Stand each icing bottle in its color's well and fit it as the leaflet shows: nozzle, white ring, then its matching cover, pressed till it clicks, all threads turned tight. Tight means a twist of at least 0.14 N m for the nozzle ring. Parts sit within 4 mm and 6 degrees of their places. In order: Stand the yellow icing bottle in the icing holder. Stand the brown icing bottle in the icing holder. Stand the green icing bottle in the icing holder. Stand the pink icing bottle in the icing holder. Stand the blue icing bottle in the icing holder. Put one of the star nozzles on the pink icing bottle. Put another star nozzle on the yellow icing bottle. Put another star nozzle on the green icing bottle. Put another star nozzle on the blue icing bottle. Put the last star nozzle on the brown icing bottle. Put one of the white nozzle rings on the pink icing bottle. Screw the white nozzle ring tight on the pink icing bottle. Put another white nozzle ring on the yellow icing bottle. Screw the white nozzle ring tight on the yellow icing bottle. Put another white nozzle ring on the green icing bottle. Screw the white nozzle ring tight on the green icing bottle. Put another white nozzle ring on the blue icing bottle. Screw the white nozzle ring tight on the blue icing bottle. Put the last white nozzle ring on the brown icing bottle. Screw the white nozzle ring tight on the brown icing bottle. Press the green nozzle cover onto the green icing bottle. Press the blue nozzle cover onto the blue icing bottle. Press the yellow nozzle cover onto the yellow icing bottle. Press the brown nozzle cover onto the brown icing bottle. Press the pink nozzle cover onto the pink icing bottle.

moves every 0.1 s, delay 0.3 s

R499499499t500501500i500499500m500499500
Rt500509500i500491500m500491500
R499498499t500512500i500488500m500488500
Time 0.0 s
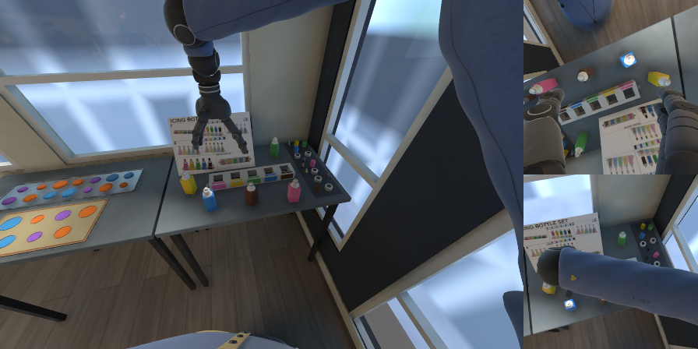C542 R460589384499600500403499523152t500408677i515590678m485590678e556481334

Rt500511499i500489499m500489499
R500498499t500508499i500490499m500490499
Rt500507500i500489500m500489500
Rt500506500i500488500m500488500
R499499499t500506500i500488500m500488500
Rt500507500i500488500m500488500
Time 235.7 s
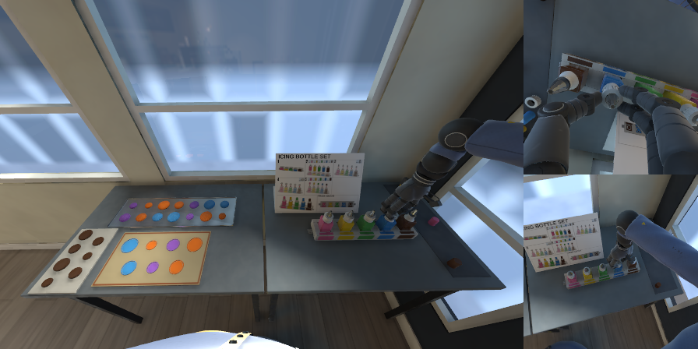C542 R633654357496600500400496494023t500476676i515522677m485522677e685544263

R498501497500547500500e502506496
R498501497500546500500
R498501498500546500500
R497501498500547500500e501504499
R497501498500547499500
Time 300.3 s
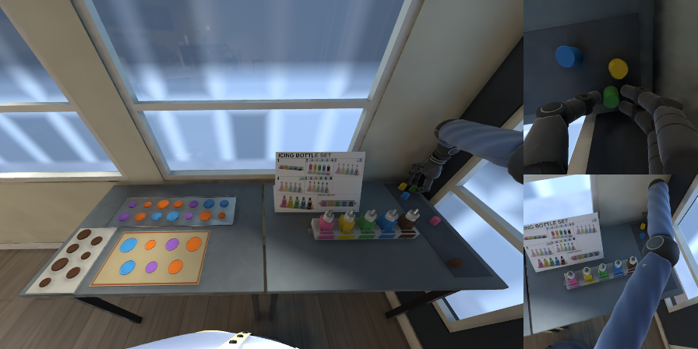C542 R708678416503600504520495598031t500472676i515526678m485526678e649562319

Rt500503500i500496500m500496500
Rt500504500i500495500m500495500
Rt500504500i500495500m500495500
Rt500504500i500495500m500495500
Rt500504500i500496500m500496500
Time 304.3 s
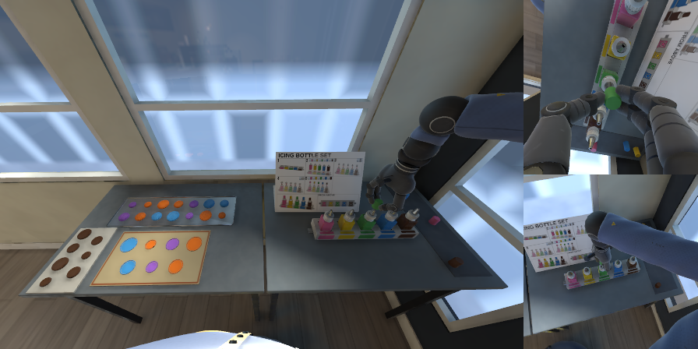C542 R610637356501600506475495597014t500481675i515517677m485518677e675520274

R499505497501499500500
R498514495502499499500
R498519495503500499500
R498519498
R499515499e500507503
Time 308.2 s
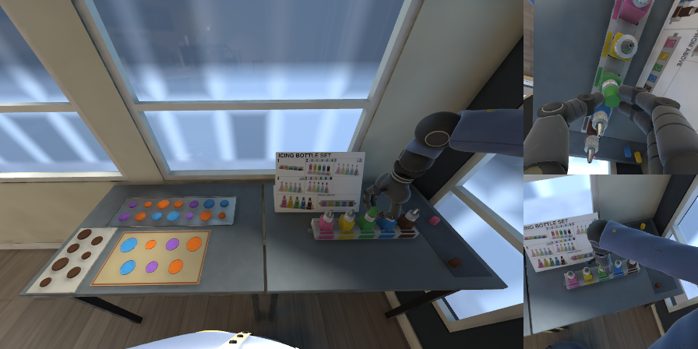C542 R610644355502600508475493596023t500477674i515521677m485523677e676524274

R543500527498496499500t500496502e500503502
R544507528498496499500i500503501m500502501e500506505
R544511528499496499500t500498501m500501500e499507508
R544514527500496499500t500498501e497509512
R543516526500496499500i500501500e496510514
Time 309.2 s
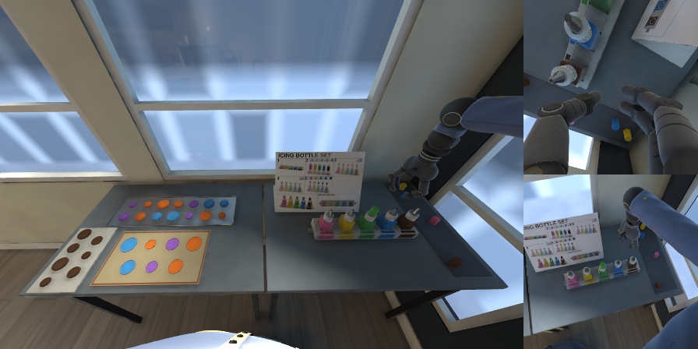C542 R656649383500600503460498592031t500472677i515526678m485526678e674527280

R540523524500497499500
R538523524500497500500
R534522522500496499500
R526519517500497499500
R517515512500498499500e489526520
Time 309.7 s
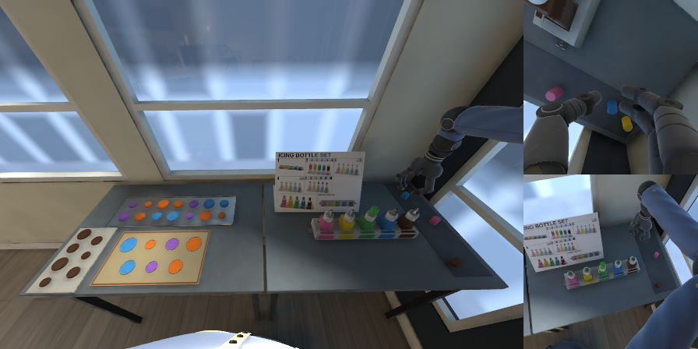C542 R677660396499600501455499589031t500472677i515526678m485526678e670536290

R509509506e494522512
R503505502
hold
hold
hold
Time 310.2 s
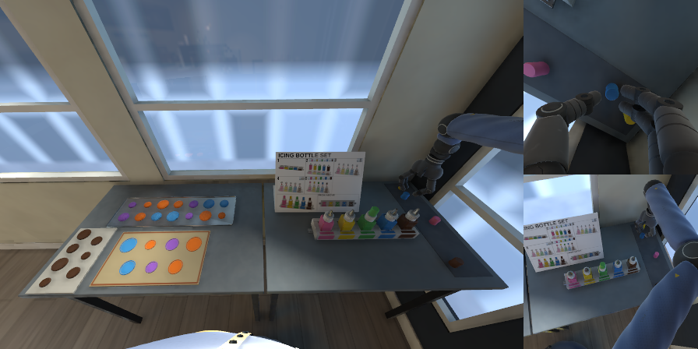C542 R689669403499600500451500587031t500472677i515526678m485526678e664546301

hold
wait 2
R500504499
R500511500
R499515500
R499514499
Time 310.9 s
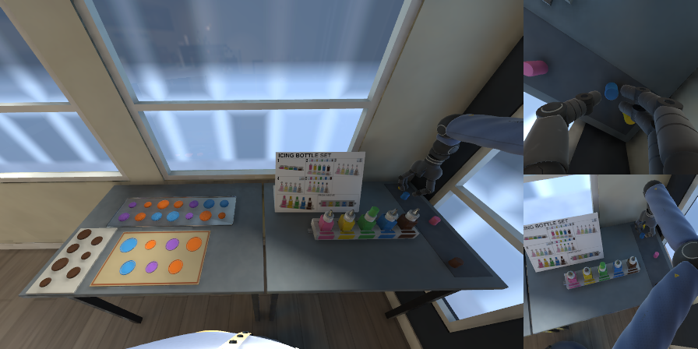C542 R689669403500600500451500587031t500472677i515526678m485526678e664547302

R499511498
R499507498
R499502499
hold
R498498499
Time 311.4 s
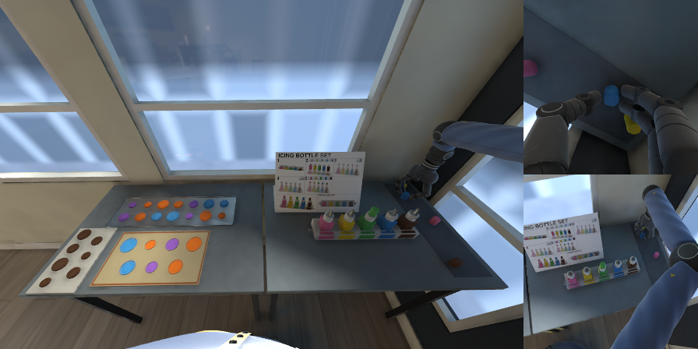C542 R689677403500600500451500587031t500472677i515526678m485526678e663552303

hold
Rt500504500i500496500m500496500
Rt500505500m500495500
Rt500505500i500496500
Rt500505500i500495500m500495500
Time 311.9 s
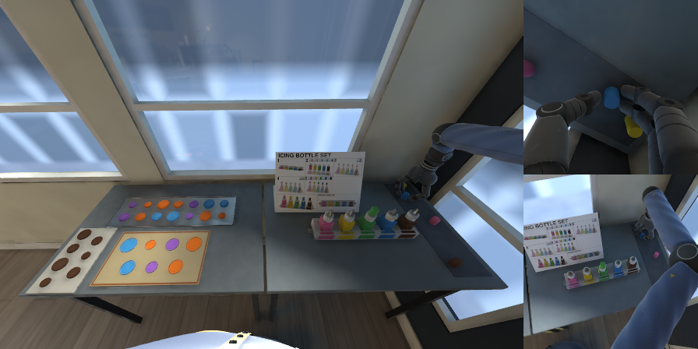C542 R689678403500600500451500587031t500472677i515526678m485526678e663552303

Rt500504500m500496500
Rt500506498i500497499m500496499
Rt500517492i500488495m500487495
Rt500527486i500480491m500479491
R498497499
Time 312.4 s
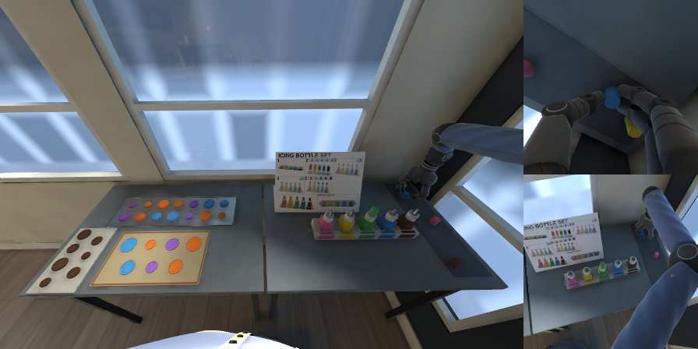C542 R689678403500600500451500587019t500478677i515520678m485520678e663552303

R497492497t500526488i500479491m500479491
R494485494t500527486i500477490m500477490
R487478489t500528486i500476490
R480474483m500476490e509483485
R474469477t500529485i500475489m500475489e512482480
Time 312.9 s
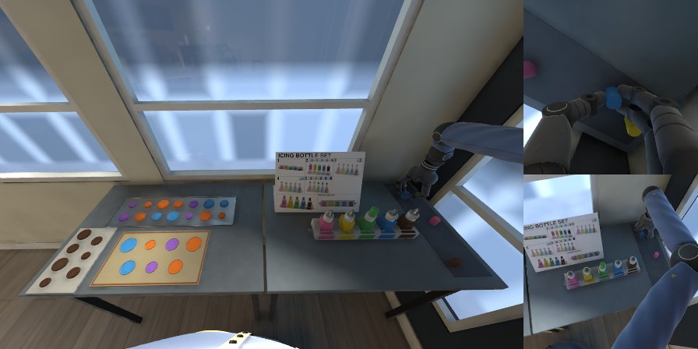C542 R688676402500600500451500587015t500482675i515520677m485519677e664551302

R469467472t500531483i500473488m500473488e514482475
R466468470m500474488
R465469470
R464470470
R463472469
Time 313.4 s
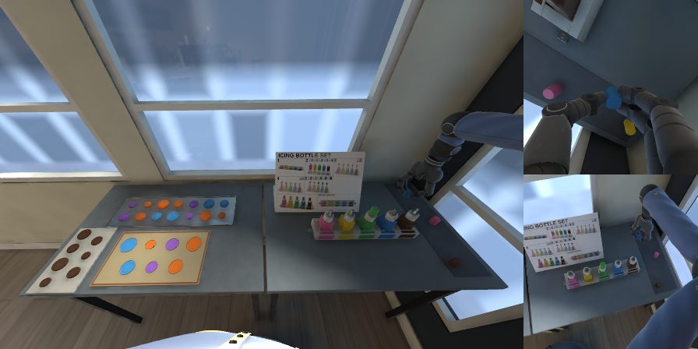C542 R674660390501600501451499587014t500482675i515519677m485518677e673539286

R463472468e507490481
R463473468e506490482
R463474468e505492484
R463476468e504491485
R463479469e501483487
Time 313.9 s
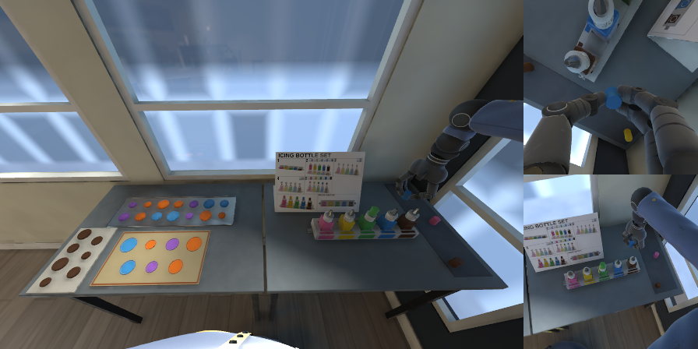C542 R654645373501600501451499587014t500482675i515519677m485518677e679532271

R465483470e499482490
R471489475e500492493
R478496482
R487501490
R495503496
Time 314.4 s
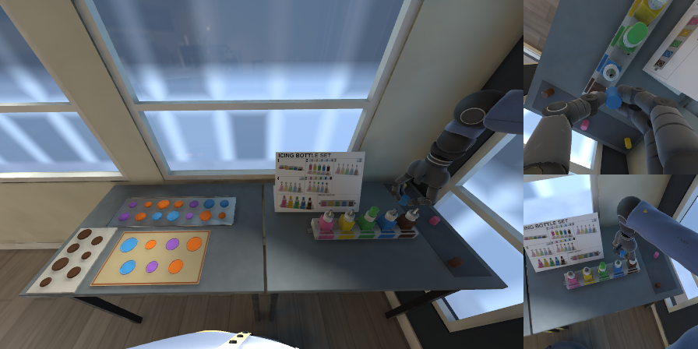C542 R636635358501600501451499587014t500482675i515519677m485518677e681524263

R498502498499500500500
hold
hold
hold
R498509499503500502500
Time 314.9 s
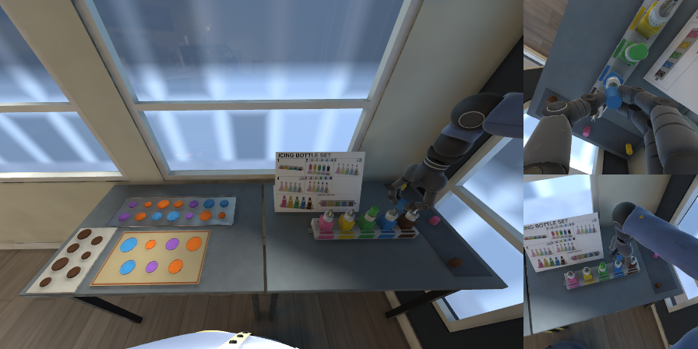C542 R633637355500600500451500587014t500482675i515519677m485518677e681525263

R498520498506500503500
R499523497505500503500
R499519499
R498512500501500500500
R498508499t500530484i500472487m500473487
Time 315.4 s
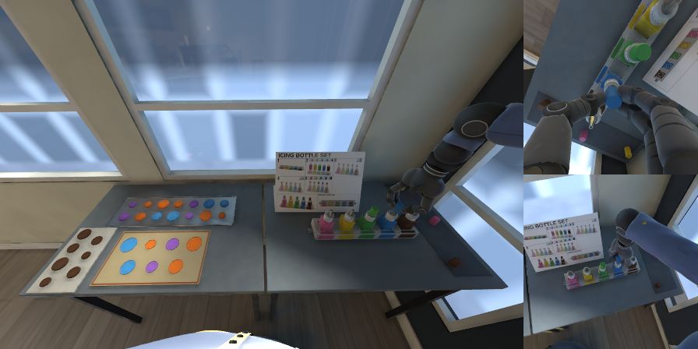C542 R632644355497600505451494587014t500482675i515519677m485518677e683531259

R498507499e500502501
R499510499
R499513499t500532482i500474488m500474488
R499514498
R499513498
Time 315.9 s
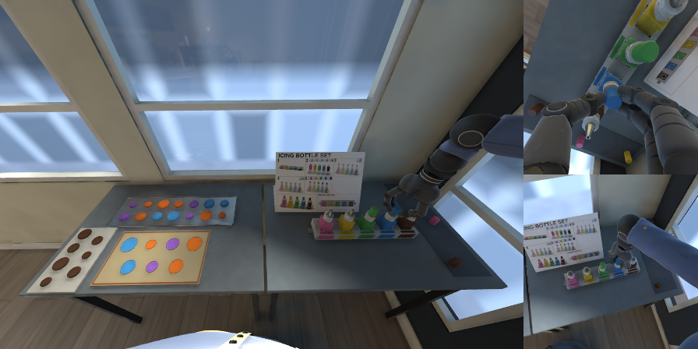C542 R633648356497600506451493587014t500482674i515519677m485518677e684532260

R499512498
R499506498
R498499498
R498496498
R498493498
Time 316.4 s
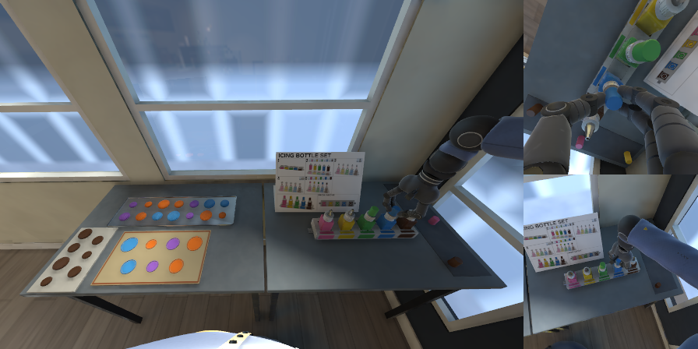C542 R633648356497600507451493587013t500482674i515519676m485518676e684533260

R498493498
R498494499
hold
hold
hold
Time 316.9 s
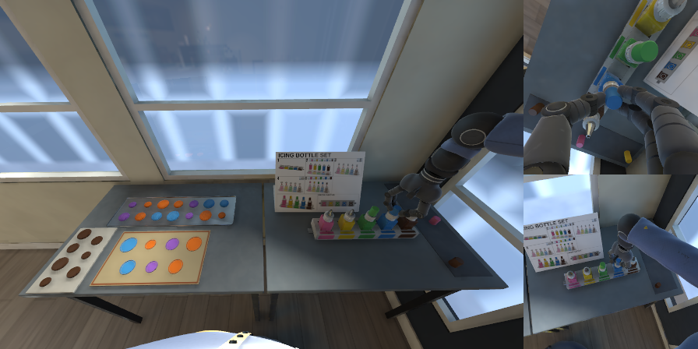C542 R632646355497600506451493587014t500482674i515520676m485518677e684532259

R499501499t500517493i500486495m500487495
R499504499t500499500i500499500m500499500
Rt500499500i500501500m500501500
R498500499t500499500i500502500m500501500
hold
hold
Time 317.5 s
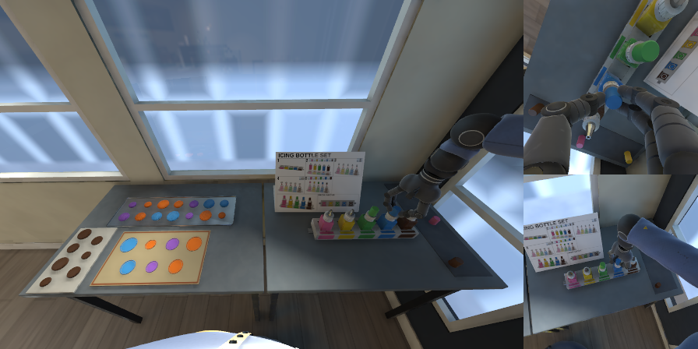C542 R632647355497600506451493587017t500480674i515520677m485519677e684532259

hold
Rt500500499
Ri500499499
hold
Ri500498500
Rt500501500
R499497499t500499500i500500501m500501499
R500487500500499500500i500501500
R502477503500498500500e499490497
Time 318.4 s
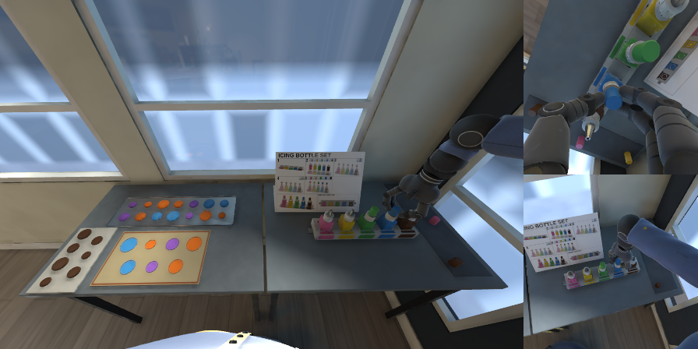C542 R632648355497600506451493587019t500479674i515522677m485520677e684532259

R511474513500496499500m500501500
R522478524500495499500
R530489533499494499500t500498501i500501500m500503501
R535500537499494499500t500496502i500502501m500504502e491497524
R535507538500494498500t500496502i500503501e490499526
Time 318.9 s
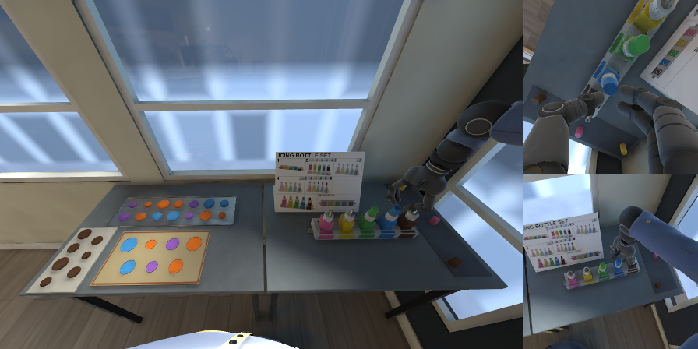C542 R638638361497600506447493584021t500478674i515523677m485522676e683528260

R535510537501493498500t500497502e490503526
R534513536501493498500t500498501m500501500e489507529
R534515535500494498500e487508532
R534517536501494498500t500499500e485509535
R533519536501493498500e483511536
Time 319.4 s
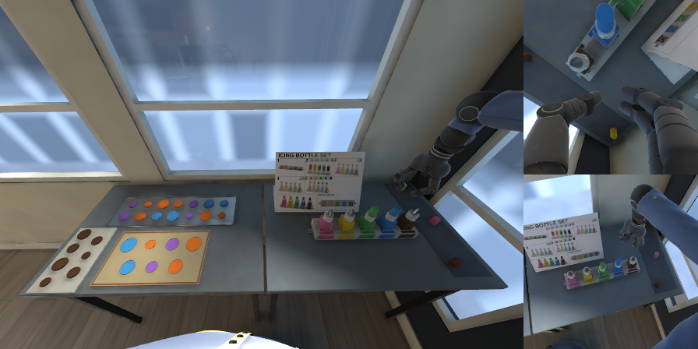C542 R656642379497600504437495578029t500474676i515525678m485525678e678527271

R533520535501493498500e481514538
R533520535501493498500e480520539
R533521535501494498500e479531541
R532523534501494498500e474535545
R530524532501494498500
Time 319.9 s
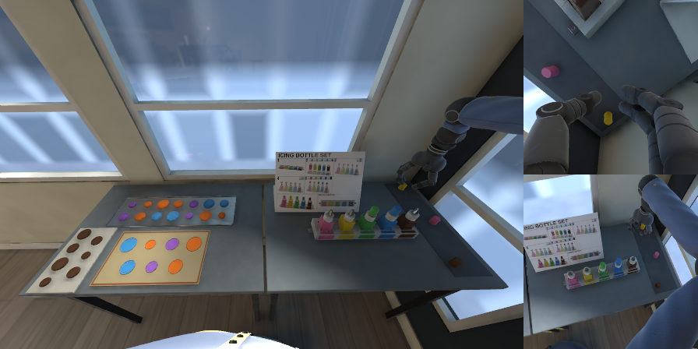C542 R675652399498600503428496569030t500473676i515526678m485526678e669531290

R527522530501494498500
R521518523501495498500
R514514516501496498500e471536532
R507509508
R501505501
